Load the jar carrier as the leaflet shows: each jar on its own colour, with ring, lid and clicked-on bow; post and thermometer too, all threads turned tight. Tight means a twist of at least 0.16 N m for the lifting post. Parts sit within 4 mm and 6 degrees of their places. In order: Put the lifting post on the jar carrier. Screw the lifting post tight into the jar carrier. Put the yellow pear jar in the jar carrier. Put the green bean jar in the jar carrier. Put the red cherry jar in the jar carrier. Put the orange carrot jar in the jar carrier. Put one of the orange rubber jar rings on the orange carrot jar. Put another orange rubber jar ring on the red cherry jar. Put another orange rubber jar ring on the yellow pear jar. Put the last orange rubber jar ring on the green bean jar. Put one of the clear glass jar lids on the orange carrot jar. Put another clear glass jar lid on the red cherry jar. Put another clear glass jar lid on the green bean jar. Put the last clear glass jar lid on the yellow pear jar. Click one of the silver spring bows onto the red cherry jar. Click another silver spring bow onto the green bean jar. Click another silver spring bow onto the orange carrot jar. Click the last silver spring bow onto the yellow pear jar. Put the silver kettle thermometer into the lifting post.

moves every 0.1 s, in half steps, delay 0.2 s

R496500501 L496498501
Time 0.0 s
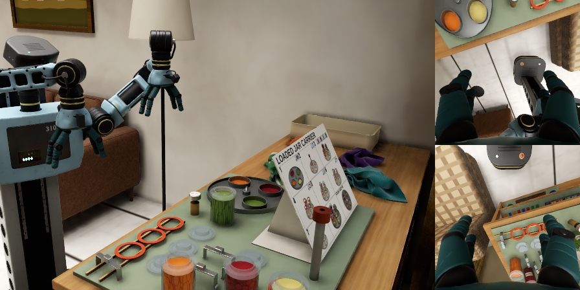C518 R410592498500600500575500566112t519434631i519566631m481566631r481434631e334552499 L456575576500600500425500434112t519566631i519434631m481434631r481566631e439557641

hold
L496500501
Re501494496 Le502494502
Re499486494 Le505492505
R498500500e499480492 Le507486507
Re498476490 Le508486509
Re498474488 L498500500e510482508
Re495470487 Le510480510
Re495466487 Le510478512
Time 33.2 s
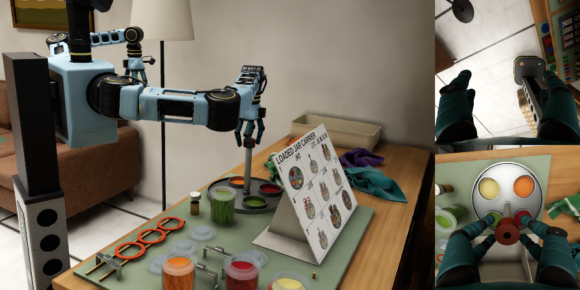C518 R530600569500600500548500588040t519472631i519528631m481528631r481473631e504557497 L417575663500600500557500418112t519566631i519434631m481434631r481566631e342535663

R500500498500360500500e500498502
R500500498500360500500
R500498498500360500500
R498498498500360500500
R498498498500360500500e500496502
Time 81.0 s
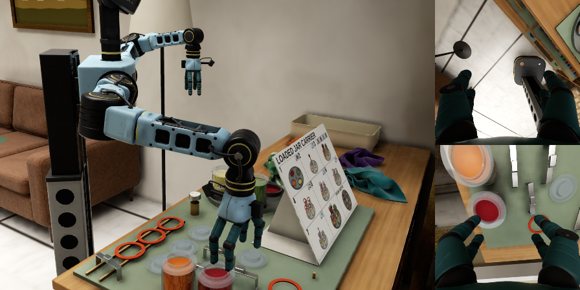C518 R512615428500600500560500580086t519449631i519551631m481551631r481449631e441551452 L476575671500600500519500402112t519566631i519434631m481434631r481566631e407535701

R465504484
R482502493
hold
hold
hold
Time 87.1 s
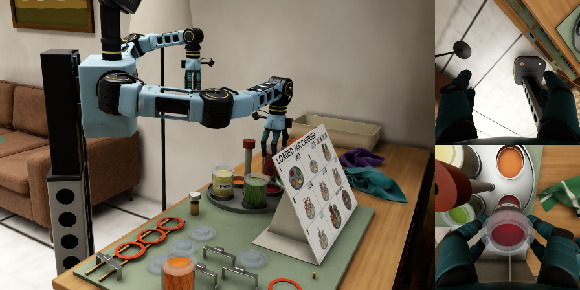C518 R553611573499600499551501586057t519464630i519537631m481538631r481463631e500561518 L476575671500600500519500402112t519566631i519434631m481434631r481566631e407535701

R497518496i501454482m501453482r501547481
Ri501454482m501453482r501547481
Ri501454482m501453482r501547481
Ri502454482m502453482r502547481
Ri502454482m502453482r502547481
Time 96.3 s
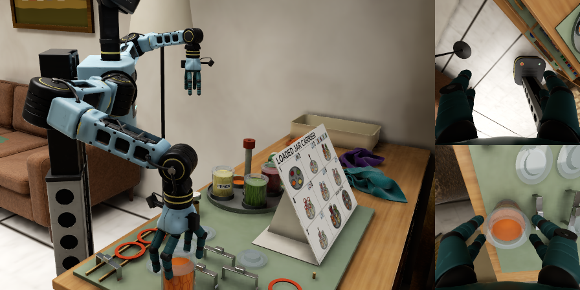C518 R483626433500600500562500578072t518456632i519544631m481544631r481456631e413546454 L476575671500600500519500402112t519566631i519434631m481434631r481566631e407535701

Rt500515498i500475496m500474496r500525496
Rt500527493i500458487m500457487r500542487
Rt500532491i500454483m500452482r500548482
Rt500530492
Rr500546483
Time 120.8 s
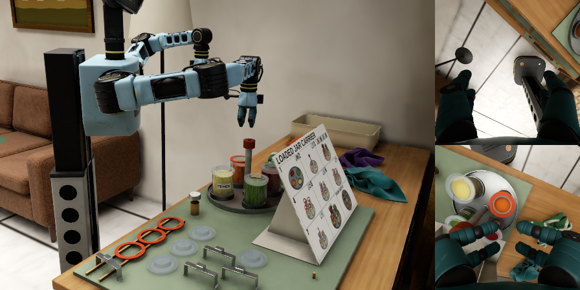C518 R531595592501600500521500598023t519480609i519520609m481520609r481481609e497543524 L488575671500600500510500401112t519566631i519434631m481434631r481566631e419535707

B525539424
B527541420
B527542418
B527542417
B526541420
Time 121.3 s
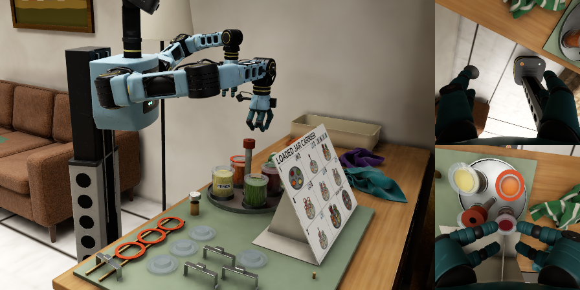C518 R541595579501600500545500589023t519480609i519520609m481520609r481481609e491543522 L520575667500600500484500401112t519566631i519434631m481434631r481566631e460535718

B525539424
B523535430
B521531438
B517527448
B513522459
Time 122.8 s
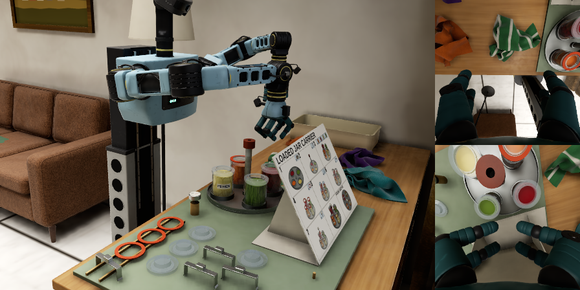C518 R549595556500600499575500566023t519480609i519520609m481520609r481481609e480542522 L562575646500600500448500414112t519566631i519434631m481434631r481566631e531535714

R479506488500498500500
R463516474
R437528455500494500500
R416538440500492500500
R399546427500490500500
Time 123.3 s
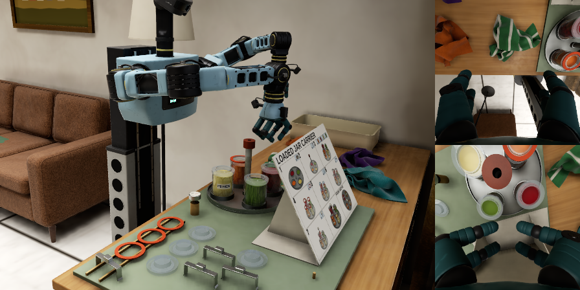C518 R546596554501600499575500566023t519480609i519520609m481520609r481481609e478543520 L562575646500600500448499414112t519566631i519434631m481434631r481566631e531535714

R390552423500490502500e403520424
R387552419500490502500e394522430
R387554419500490502500e385520438
R386554419500490502500e380524447
R385554417500490502500e374524456
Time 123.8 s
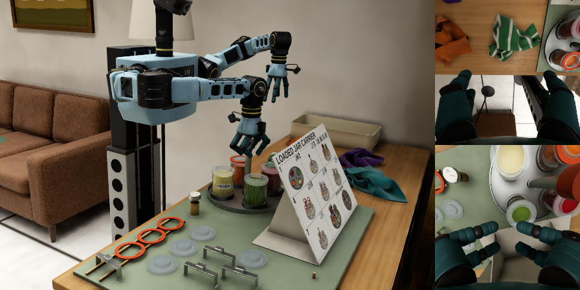C518 R526605540501600499570500571023t519480609i519520609m481520609r481481609e461547504 L562575645500600499448499414112t519566631i519434631m481434631r481566631e531535714

R385554417500490502500e376524468
R385554417500490502500
R386554419500490502500
R386554419500490502500
R386554419500490502500
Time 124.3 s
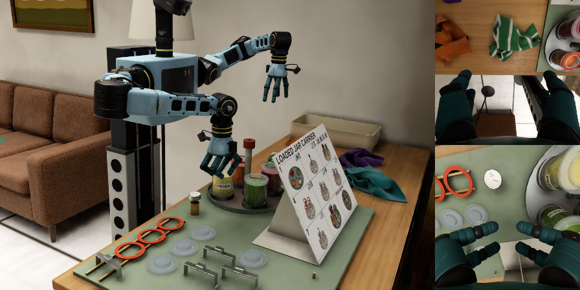C518 R504616523502600500565499576023t519480609i519520609m481520609r481481609e435551496 L562575645500600500448500414112t519566631i519434631m481434631r481566631e531535714

R386552419500488502500
R386552419498488502500
R386552421498490502500
R388554421498490502500
R390554421498490502500
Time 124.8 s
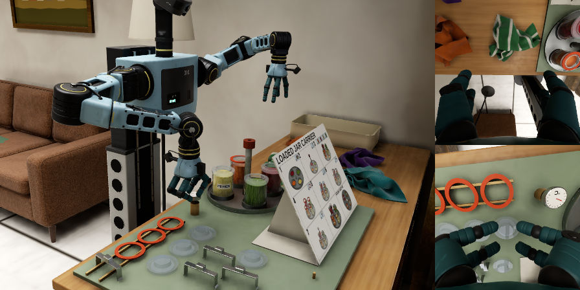C518 R482627507501600500559499581023t519480609i519520609m481520609r481481609e409556497 L562575645500600500448500414112t519566631i519434631m481434631r481566631e531535714

R394554424498490502500
R402550431498492500500
R421542445498494500500
R442532462500496500500
R465520478
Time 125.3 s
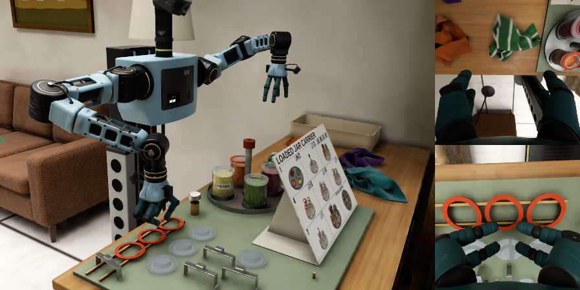C518 R461638491501600500553499585023t519480609i519520609m481520609r481481609e391556505 L562575645500600500448500414112t519566631i519434631m481434631r481566631e531535714

hold
hold
hold
hold
hold
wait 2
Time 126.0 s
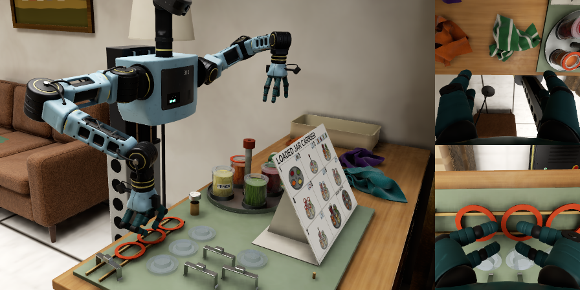C518 R455642487500600500552499585023t519480609i519520609m481520609r481481609e387556507 L562575645500600500448500414112t519566631i519434631m481434631r481566631e531535714

hold
R502498502
hold
hold
R498500502
R498500502
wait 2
R498510502498498500500t500501499i500498499m500498499r500502499
R496520503t500503499i500496498m500495498r500505498
R496532503t500501499i500499499m500499499r500501499
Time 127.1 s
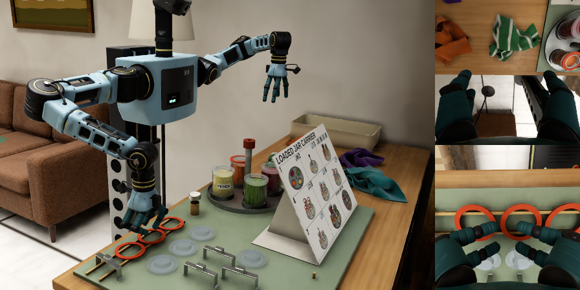C518 R456642488501600500552499585023t519480609i519520609m481520609r481481609e388556507 L562575645500600500448500414112t519566631i519434631m481434631r481566631e531535714

R496538501t500502499i500497498m500497498r500503498
R496536501t500500501i500500501m500499500r500500501
R498528500t500502499i500497499m500497499r500503499
R498516502t500503498i500495498m500495498r500505498
Rt500501500i500500501m500500501r500501500
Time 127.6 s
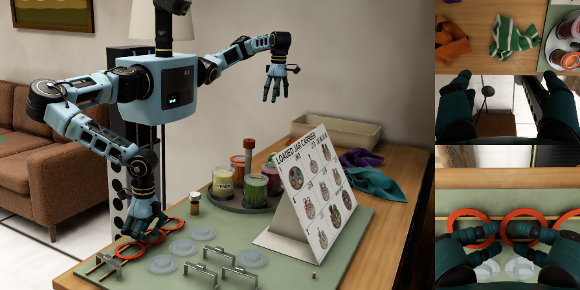C518 R455648488500600500551500586018t519483608i519517607m481516608r481484608e390557506 L562575645500600500448500414112t519566631i519434631m481434631r481566631e531535714

Rt500501500i500498500m500498500r500502500
Rt500503502i500497502m500497502r500503502
hold
Rt500504501i500496501m500496501r500504501
Rt500505501i500501501m500500501r500500501
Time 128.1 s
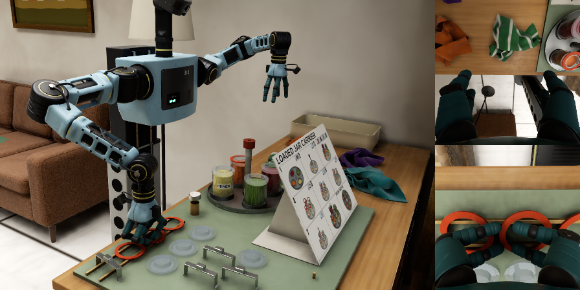C518 R455650488500600500551500586012t519485608i519513608m481513608r481487608e391557505 L562575645500600500448500414112t519566631i519434631m481434631r481566631e531535714

Rt500505500m500501500
Rt500501499i500498499m500498499r500502499
Rt500501497i500494497m500495497r500504497
Rt500502496i500492495m500492495r500506495
Rt500504496i500492495r500507495
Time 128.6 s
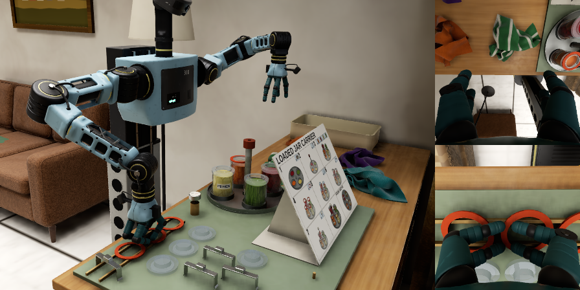C518 R455649488500600500551500586007t519490610i519513609m481512609r481489609e391557505 L562575645500600500448500414112t519566631i519434631m481434631r481566631e531535714

Rt500504497
Ri500493496r500507496
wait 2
R500488502
R507476507500498502500
R524460518500492502500
R541450533500486500500
R562440552500478500500
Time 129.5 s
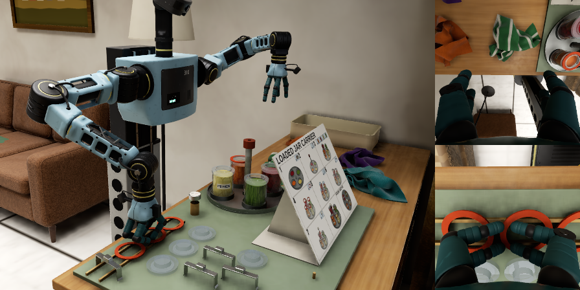C518 R455649488500600500551500586007t519488609i519512609m481511609r481489609e390557505 L562575645500600500448500414112t519566631i519434631m481434631r481566631e531535714

R579430565500472500500
R591424575500468500500
R596420578500466500500
R598420580500466500500e585490466 Le500500500
R598420578500466500500
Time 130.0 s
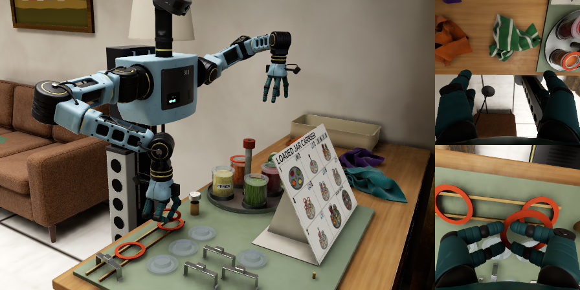C518 R468636497500600499538501592007t519488609i519512609m481511609r481489609e395557502 L562575645500600500448500414112t519566631i519434631m481434631r481566631e531535714

R596422578500466500500
R596424578502466502500
R598424580502466502500
R600426581502466500500
R601428583502464500500
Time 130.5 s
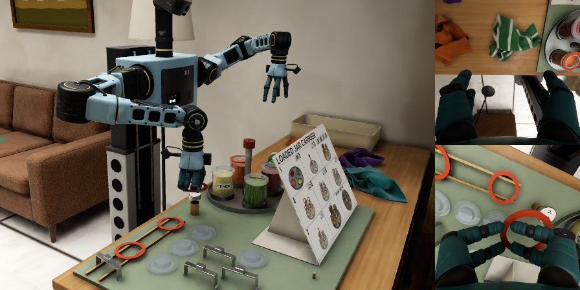C518 R488621513500600499515501599007t519488609i519512609m481511609r481489609e414554496 L562575645500600500448500414112t519566631i519434631m481434631r481566631e531535714

R601430583502464498500e624466512
R601432583502464500500e628466523
R601434583502464498500e629464535
R603438585500464498500e624466544
R605442586502462498500
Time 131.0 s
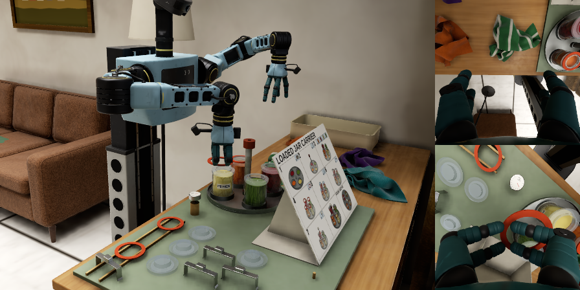C518 R508606529499600500491500600007t519488609i519511609m481511609r481489609e440548496 L562575645500600500448500414112t519566631i519434631m481434631r481566631e531535714

R606448588500462498500
R608454588502462498500
R608466590502462498500
R610480590502460498500e607494596
R608506588502462498500e600504604
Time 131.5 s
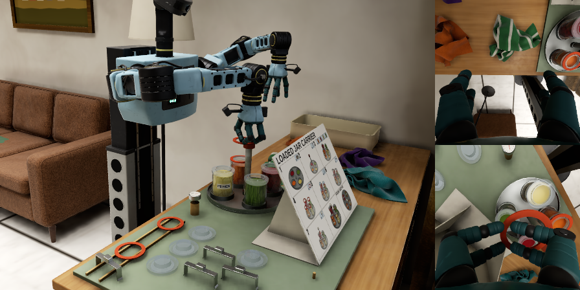C518 R530595546498600499466500594007t519488609i519511609m481511609r481489609e465542508 L562575645500600500448500414112t519566631i519434631m481434631r481566631e531535714

R603532583500464498500e589516608
R586568568499470496500e572534594
R566598551499476496500
R540616531
R519620515501492496500
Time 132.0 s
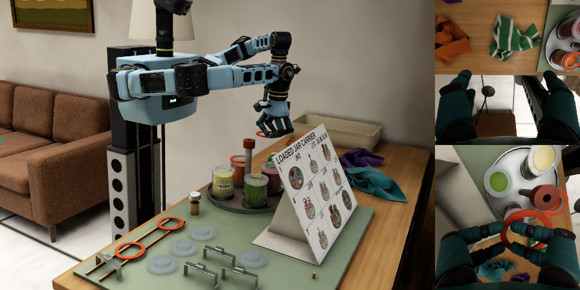C518 R551597564497600500443499582007t519488609i519511609m481511609r481489609e484544528 L562575646500600500448500414112t519566631i519434631m481434631r481566631e531535714

R505604503
R500580498
R497548496
hold
hold
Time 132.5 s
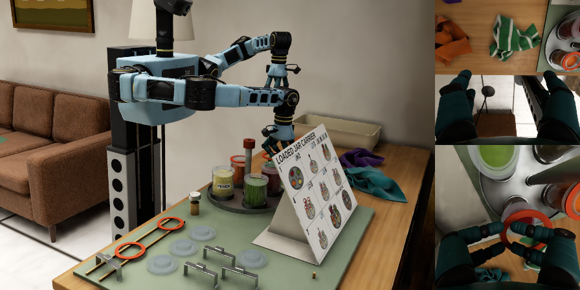C518 R557618568498600500437499578007t519488609i519511609m481511609r481489609e489555534 L562575645500600500448500414112t519566631i519434631m481434631r481566631e531535714

hold
hold
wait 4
R495500497
R493500497
hold
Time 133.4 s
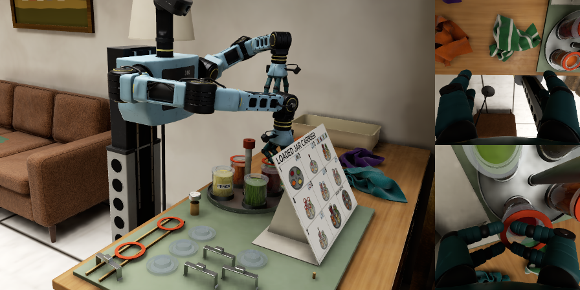C518 R557621568499600500437499578007t519488609i519511609m481511609r481489609e489556534 L562575646500600500448500414112t519566631i519434631m481434631r481566631e531535714

R496498499
hold
hold
R496506499
R494514499498498498500
R494518499
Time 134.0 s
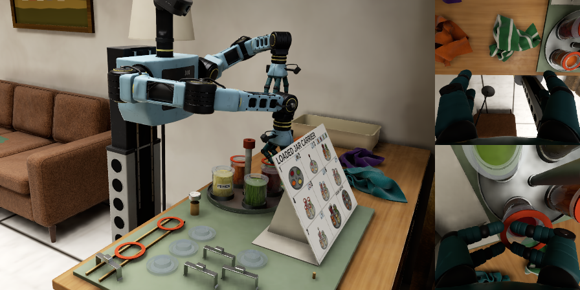C518 R557621568499600500437499578007t519488609i519511609m481511609r481489609e488556534 L562575646500600500448500414112t519566631i519434631m481434631r481566631e531535714

R496516499t500503498i500495496m500495496r500505497
R496510499t500501499i500498499m500498499r500502499
Rt500499500i500501500m500501500r500499500
Rt500496500i500504500m500504500r500496500
Rt500496500
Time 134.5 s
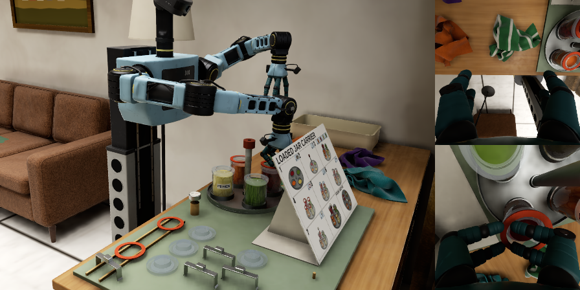C518 R556624568500600499437501577007t519488609i519512609m481511609r481489609e488558534 L562575646500600500448500414112t519566631i519434631m481434631r481566631e531535714

Rm500504500r500496500
R498500500i500502500
hold
hold
hold
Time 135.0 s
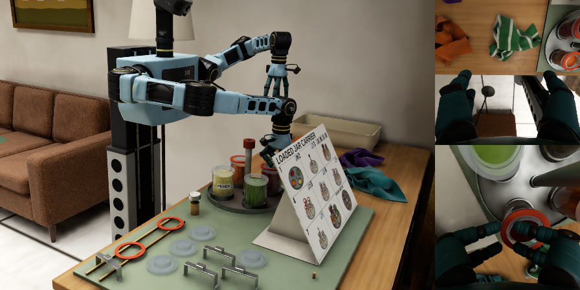C518 R556624568500600499437501577015t519484609i519516609m481516609r481484609e488558534 L562575646500600500448500414112t519566631i519434631m481434631r481566631e531535714

R496476499e500486500
R495452497t500496500i500504500m500503500r500497500e499472496
R490416492502504500500e494452487
R483392485500508500500i500503500m500503500r500497500
R465380466500516500500
R445386445500522500500
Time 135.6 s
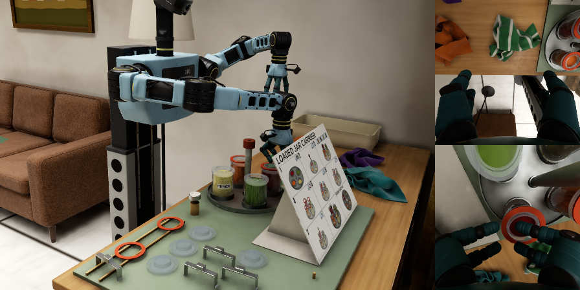C518 R556618567500600499437501578021t519481609i519518609m481518609r481482609e488554533 L562576646500600500448500414112t519566631i519434631m481434631r481566631e531535714

R423414423500532500500
R404446408500540502500
R392480400500546502500e405488402
R386506399500548502500e396496407
R385526403502548502500e387504415
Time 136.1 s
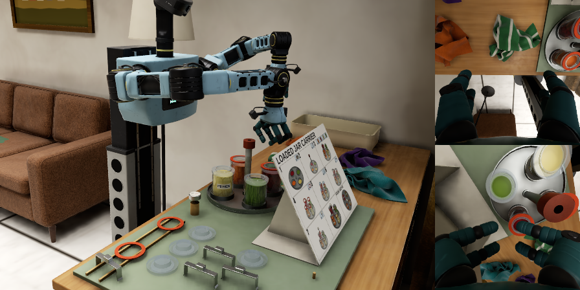C518 R548600559501600499448501585023t519480609i519520609m481520609r481480609e478545519 L562575646500600500448499414112t519566631i519434631m481434631r481566631e531535714

R383542408503546504500
R384550413503546504500
R383558416501546504500
R384564420500544502500
R382568424500544502500
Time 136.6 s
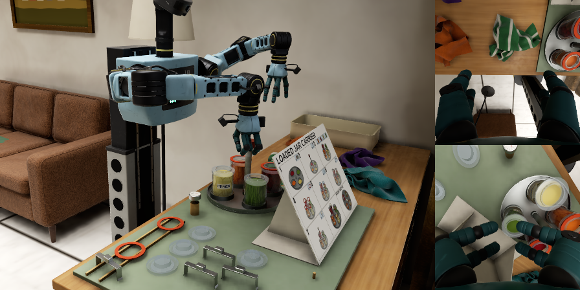C518 R524603538501600500481500598023t519480609i519520609m481520609r481480609e455546502 L562575646500600499448499414112t519566631i519434631m481434631r481566631e531535714

R381572428500544502500
R382574432500544502500
R383576436500542502500
R383576438500542502500
R382578442500542502500
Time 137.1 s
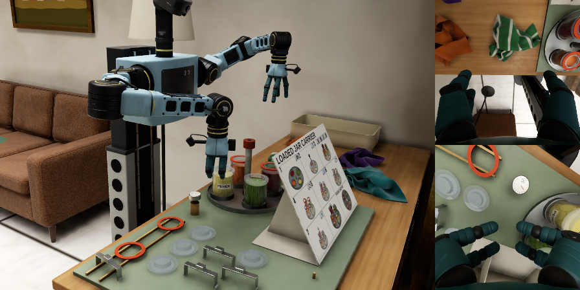C518 R503615524501600500508500600023t519480609i519520609m481520609r481480609e429553495 L562575645500600500448499414112t519566631i519434631m481434631r481566631e531535714

R382576444498542502500
R385576450498538502500
R394570456498536502500
R415560467500528500500
R437546477500520500500
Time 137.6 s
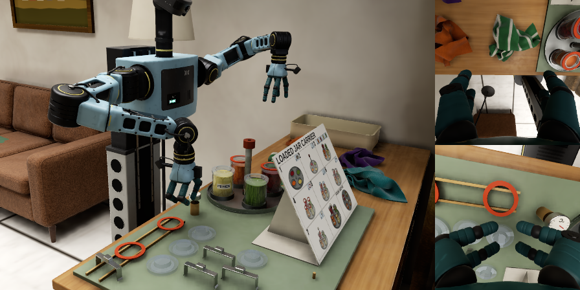C518 R478633510501600501539499592023t519480609i519520609m481520609r481480609e405557499 L562575645500600500448500414112t519566631i519434631m481434631r481566631e531535714

R463528488500512500500
hold
hold
hold
hold
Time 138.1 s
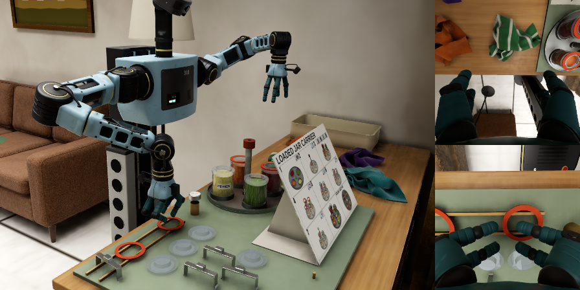C518 R466642505500600501552499585023t519480609i519520609m481520609r481480609e395558503 L562575645500600500448500414112t519566631i519434631m481434631r481566631e531535714

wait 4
R500500502
hold
hold
R500498502
hold
hold
R500510502
R500520502498498500500
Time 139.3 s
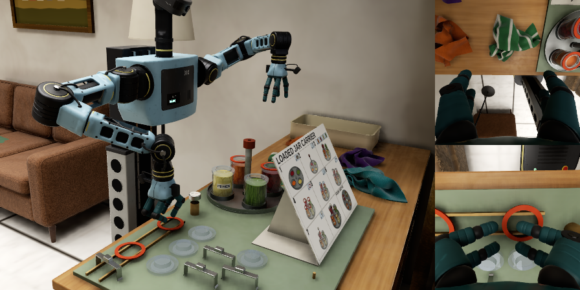C518 R466642506500600501552499585023t519480609i519520609m481520609r481480609e395558503 L562575645500600500448500414112t519566631i519434631m481434631r481566631e531535714

R500534502
R500538500
R498536500
R498528500
hold
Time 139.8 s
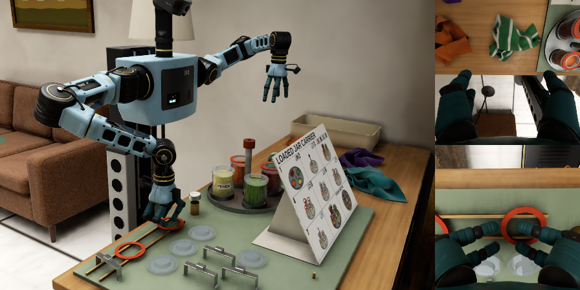C518 R466646506500600500552500586023t519480609i519520609m481520609r481480609e397558502 L562575645500600500448500414112t519566631i519434631m481434631r481566631e531535714

hold
hold
Rt500505500i500495500m500495500r500505500
hold
Rt500505500i500495500m500495500r500505500
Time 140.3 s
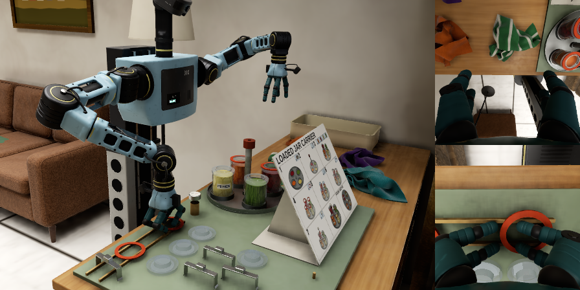C518 R466650506500600500551500586023t519480609i519519609m481519609r481480609e399559501 L562575645500600500448500414112t519566631i519434631m481434631r481566631e531535714

Rt500505500i500495500m500495500r500505500
Rt500505500i500495500m500495500r500505500
Rt500505500i500495500m500495500r500505500
Rt500505500i500495500m500495500r500505500
Rt500500499i500499499m500499499r500501499
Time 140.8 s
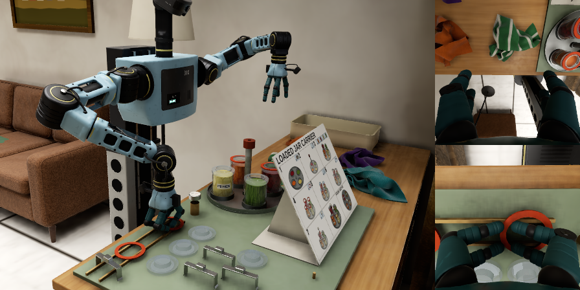C518 R466650506500600500551500586007t519489609i519512609m481512609r481488609e399559501 L562575645500600500448500414112t519566631i519434631m481434631r481566631e531535714

Rt500502498i500496497m500496497r500503497
Rt500503497i500494495m500494495r500506495
Rt500505497i500493495m500493495r500507495
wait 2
R500480502
R503458504
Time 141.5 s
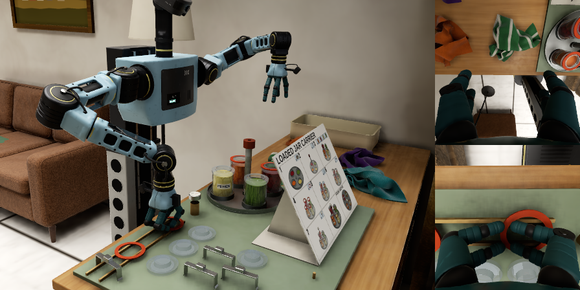C518 R466650506500600500551500586007t519489609i519512610m481511610r481489610e399559501 L562575645500600500448500414112t519566631i519434631m481434631r481566631e531535714

R512428512
R524408522
R544398541
R561402558500498500500
R577416575e581486467
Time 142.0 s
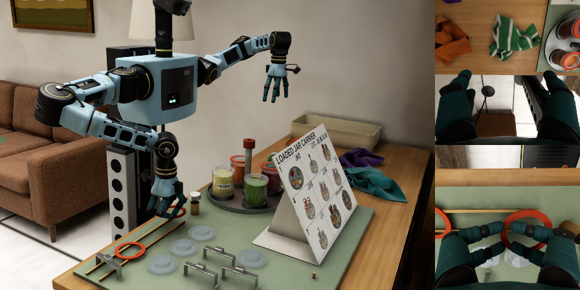C518 R469638508500600500552500586007t519489609i519512610m481511610r481489609e397558502 L562575645500600500448500414112t519566631i519434631m481434631r481566631e531535714

R585430586500496502500e605484464
R587444596e624480467
R586458602502496500500e634484475
R583468611502496500500e640482488
R580474615
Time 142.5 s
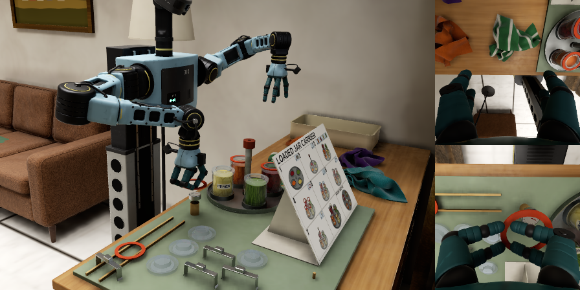C518 R484623523499600499550501587007t519489609i519512610m481511610r481489609e412555497 L562575645500600500448500414112t519566631i519434631m481434631r481566631e531534714

R575480618502496500500
R571486619502496500500
R561492611
R548498597502496498500
R531506571e572500525
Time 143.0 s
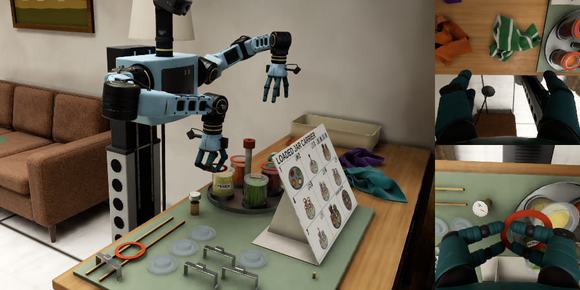C518 R500619546499600499548501588007t519489609i519512610m481511610r481489609e440553496 L562575645500600500448500414112t519566631i519434631m481434631r481566631e531535714

R519510545
R508510521
R501506508
hold
hold
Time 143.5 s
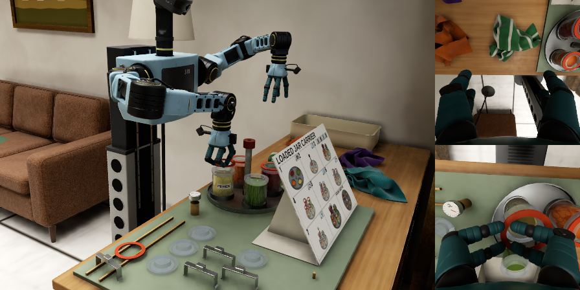C518 R506620557500600499547501588007t519489609i519512610m481511610r481489609e456553501 L562575646500600500448500414112t519566631i519434631m481434631r481566631e531535714

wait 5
R496500499
hold
hold
hold
R496510499
R494518499
R494524499
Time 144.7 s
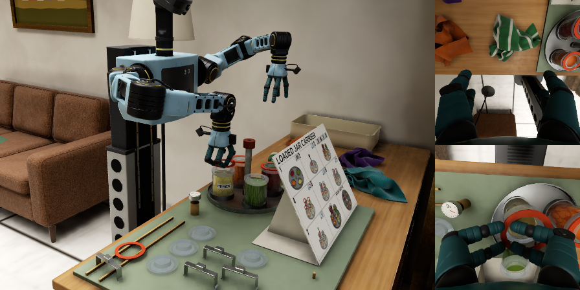C518 R506620557500600500547500588007t519489609i519512610m481511610r481489609e455553501 L562575645500600500448500414112t519566631i519434631m481434631r481566631e531535714

R496522499t500503498i500494496m500494496r500505497
Rt500501499i500498499m500498499r500502499
Rt500499500i500501500m500501500r500499500
Rt500497500i500504500m500504500r500496500
Rt500495500i500505500m500505500r500495500
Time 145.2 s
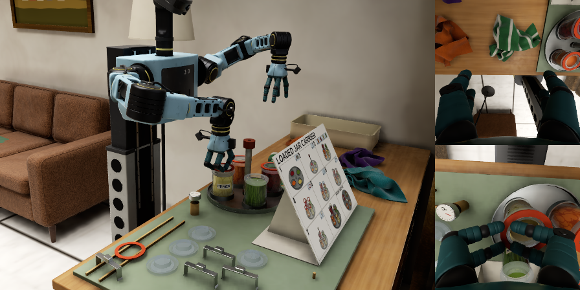C518 R505624557500600500547500588007t519489609i519512610m481511610r481489610e455555501 L562575645500600500448500414112t519566631i519434631m481434631r481566631e531535714

hold
hold
hold
hold
Ri500500499m500500499
hold
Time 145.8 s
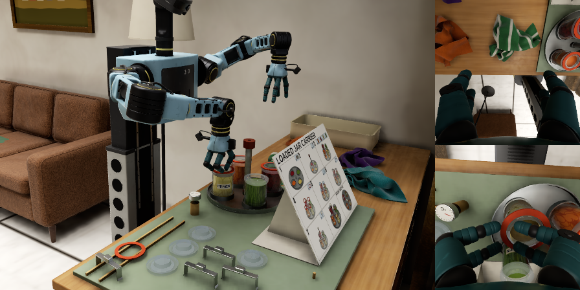C518 R506624557500600500547500588016t519484609i519516610m481516610r481484610e455555501 L562575645500600500448500414112t519566631i519434631m481434631r481566631e531535714

hold
R494488489
R487476472t500497500i500503500m500503500r500497500
R473474442
R457482412500502500500m500503500
R445496390
R437510379
R431520377500502500500
